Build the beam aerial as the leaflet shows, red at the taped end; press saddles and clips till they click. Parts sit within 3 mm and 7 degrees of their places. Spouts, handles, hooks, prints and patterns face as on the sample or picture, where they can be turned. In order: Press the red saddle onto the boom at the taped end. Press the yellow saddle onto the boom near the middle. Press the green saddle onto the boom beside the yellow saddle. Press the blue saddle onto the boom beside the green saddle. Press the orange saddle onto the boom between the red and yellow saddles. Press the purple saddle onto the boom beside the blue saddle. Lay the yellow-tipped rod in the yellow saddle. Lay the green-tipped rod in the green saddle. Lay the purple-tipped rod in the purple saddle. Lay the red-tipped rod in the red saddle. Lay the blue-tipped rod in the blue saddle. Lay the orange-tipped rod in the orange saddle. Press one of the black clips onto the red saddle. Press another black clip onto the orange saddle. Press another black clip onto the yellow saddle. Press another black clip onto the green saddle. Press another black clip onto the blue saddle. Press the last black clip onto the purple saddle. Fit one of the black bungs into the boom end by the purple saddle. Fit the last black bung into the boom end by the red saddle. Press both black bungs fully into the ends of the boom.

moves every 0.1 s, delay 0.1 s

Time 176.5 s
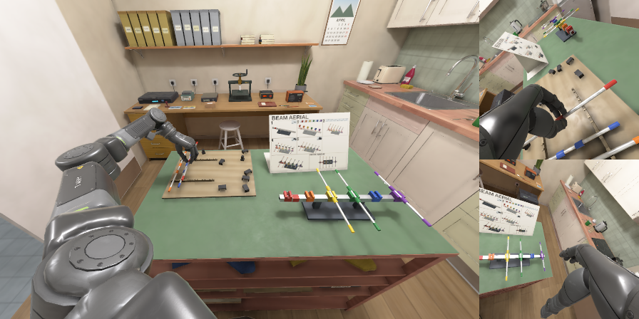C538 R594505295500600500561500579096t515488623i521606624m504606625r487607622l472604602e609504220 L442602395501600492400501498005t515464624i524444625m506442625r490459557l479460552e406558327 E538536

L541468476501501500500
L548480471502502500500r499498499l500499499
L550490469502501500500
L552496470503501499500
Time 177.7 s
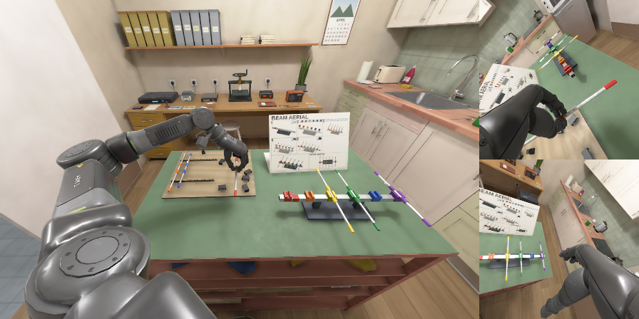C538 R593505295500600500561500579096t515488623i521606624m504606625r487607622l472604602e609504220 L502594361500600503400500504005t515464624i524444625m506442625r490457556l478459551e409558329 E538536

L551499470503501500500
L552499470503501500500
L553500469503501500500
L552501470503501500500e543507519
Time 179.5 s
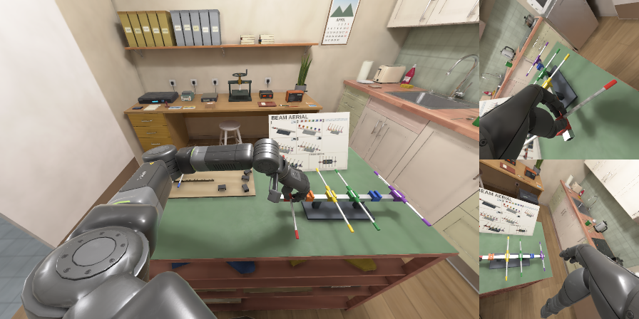C538 R593505295500600500561500579096t515488623i521606624m504606625r487607622l472604602e608504220 L542606340501597523400500507005t515464624i524444625m506442625r490457556l478459551e441570343 E538536

Lt501483494l500499500
hold
hold
L500503498498498500500
L501507497496496499500
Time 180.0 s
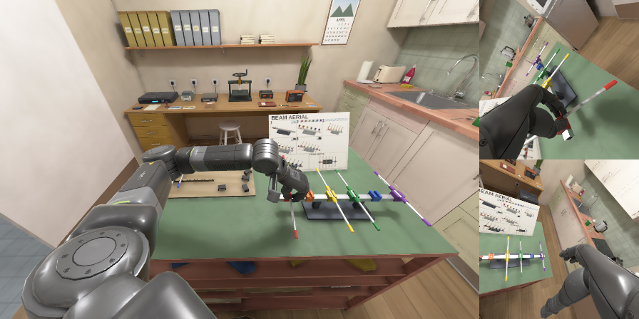C538 R593505295500600500561500579096t515488623i521606624m504606625r487607622l472604602e609504220 L541606340501597523400500507005t515464624i524444625m506442625r490457556l478458551e441570343 E538536

L501510498
L500509499498498500500
L500507499499499500500
L500503499
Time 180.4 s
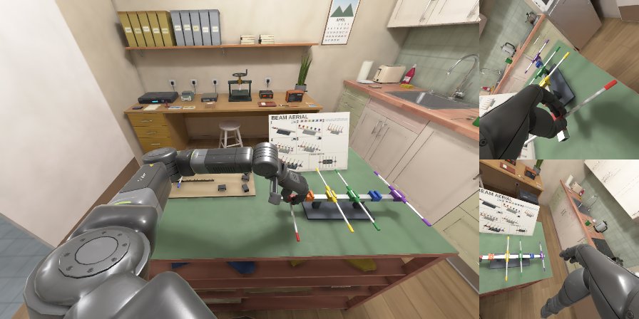C538 R593505295500600500561500579096t515488623i521606624m504606625r487607622l472604602e609504220 L542610339501598519400500503005t515464624i524444625m506442625r490457556l478458551e441572342 E538536

L500500500499500500500
L500499501497500500500
L500498502492500500500
L500498503489500500500
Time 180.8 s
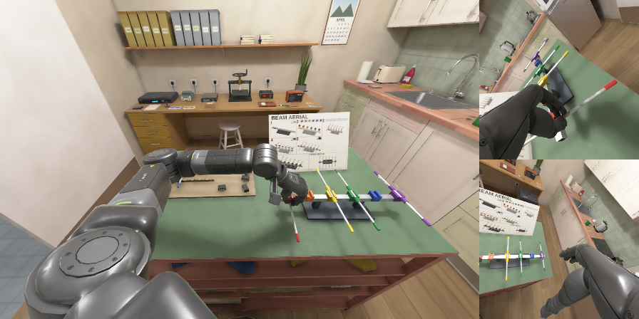C538 R593505295500600500561500579096t515488623i521606624m504606625r487607622l472604602e609504220 L542611340501599516400501503005t515464624i524444625m506442625r490457556l478458551e441572342 E538536

L499497503488500500500
L499498501489500500500
L500498500493500500500
L500499500
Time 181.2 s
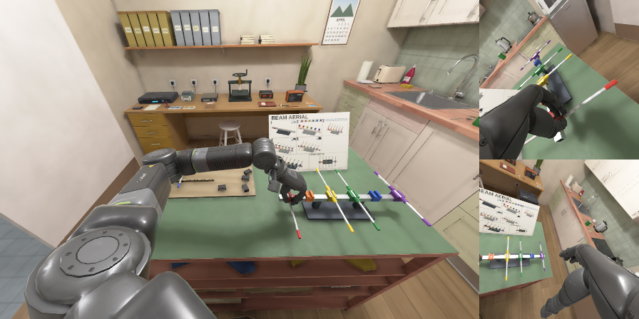C538 R593505295500600500561500579096t515488623i521606624m504606625r487607622l472604602e608504220 L542610340501600500400501503005t515464624i524444625m506442626r490457556l478458551e440573342 E538536

hold
hold
Lt501487496i499506498m500507497
L500498499t500496499i500502499m500502499
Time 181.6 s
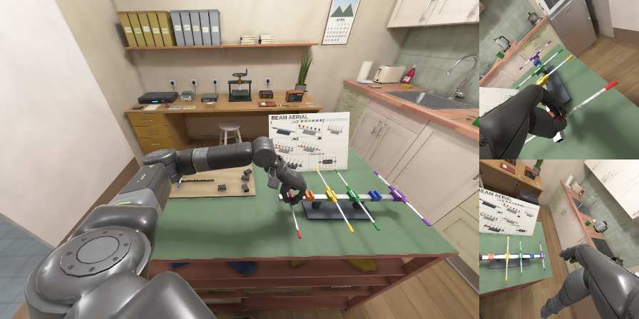C538 R593505295500600500561500579096t515488623i521606624m504606625r487607622l472604602e608504220 L542610340501600499400501503006t515464625i524444625m506442626r490457556l478458551e440573342 E538536

Lt500501500i500499500m500499500
Lt500501500m500499500
Lt500501500i500498500m500498500
Lt500502500i500497500m500498500
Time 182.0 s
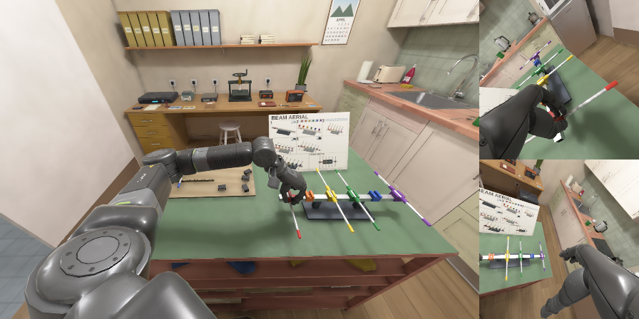C538 R593505295500600500561500579096t515488623i521606624m504606625r487607622l472604602e609504220 L542610340501600499400501503010t515466625i524443626m506440626r490457556l478458551e440573342 E538536

Lt500505500i500494500m500495500r500501501l500501501
Lt500507500i500492500m500494500r500501502l500500503
Lr500502506l501501504
Lt500502500r500501504l501502506
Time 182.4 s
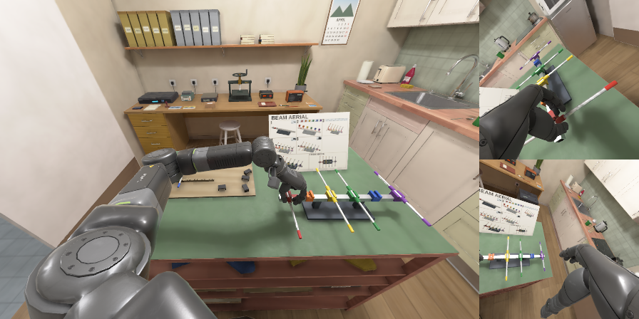C538 R593505295500600500561500579096t515488623i521606624m504606625r487607622l472604602e608504220 L542610340501600499400501503024t515473625i524434625m506434626r490459560l478459555e440573342 E538536

hold
Lr501502503l500500502
Lr501502503l501500502
Lr500501503
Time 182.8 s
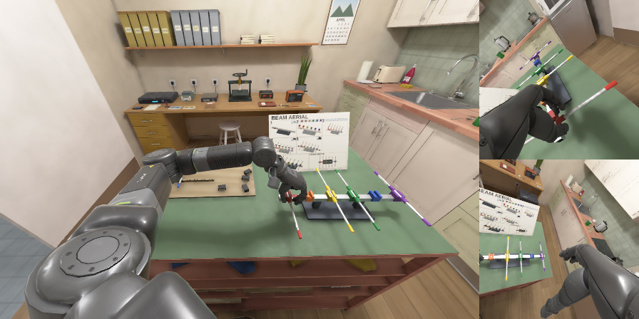C538 R593505295500600500561500579096t515488623i521606624m504606625r487607622l472604602e609504220 L542610340501600499400501503024t515473625i524434625m506434626r490461563l478460558e441573342 E538536

hold
L499497499r500499501l500501501
L498491500r500499501
L495483502r500499501
L486476509
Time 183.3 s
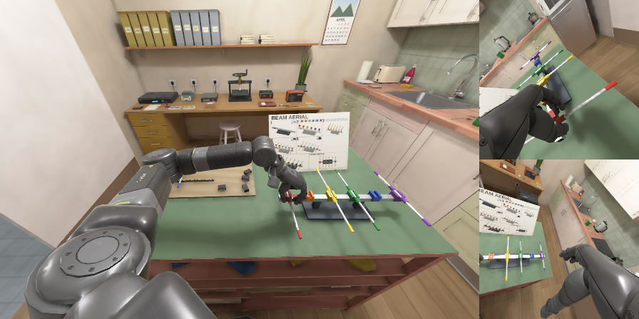C538 R593505295500600500561500579096t515488623i521606624m504606625r487607622l472604602e608504220 L542608340501600499400501503024t515473625i524434625m506434626r490460565l478461560e440571342 E538536

L475473516500500501500t500499500i500502500m500501500
L463479525500499502500e471482495
L455487531500499502500i500501500
L451496534500499502500
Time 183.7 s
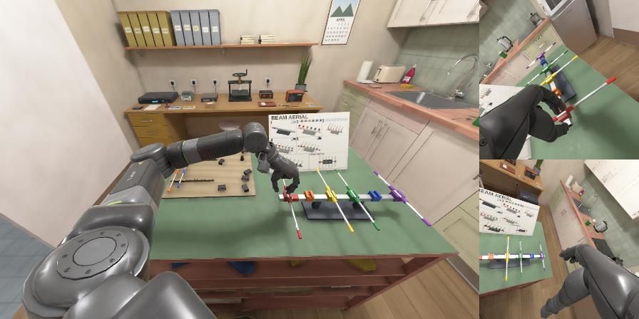C538 R593505295500600500561500579096t515488623i521606624m504606625r487607622l472604602e608504220 L531600348500600499400500502022t515472625i524435625m506434626r490460566l478461560e429565340 E538536

L450501534500500502500
L451503533500500502500
L451503533500499502500
L451503533500499503500
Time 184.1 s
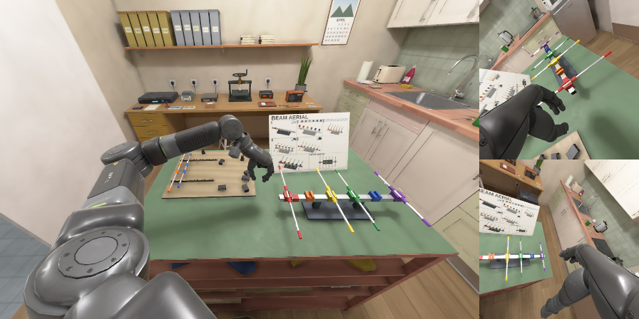C538 R593505295500600500561500579096t515488623i521606624m504606625r487607622l472604602e609504220 L509601363497600499400497501022t515472625i524435625m506435626r490460566l478461560e417563334 E538536

L449503532
L449503530500499502500
L448503528501499502500
L446503526501499503500
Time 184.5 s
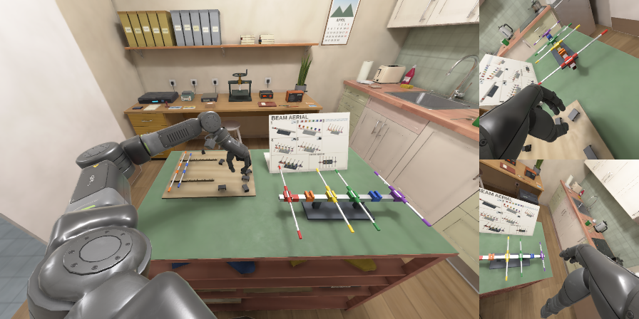C538 R593505295500600500561500579096t515488623i521606624m504606625r487607622l472604602e609504220 L488603376494600499400494500022t515472625i524435625m506435626r490460566l478461560e409560329 E538536

L446503524
L444504522500499503500
L445504520
L444503519500499503500
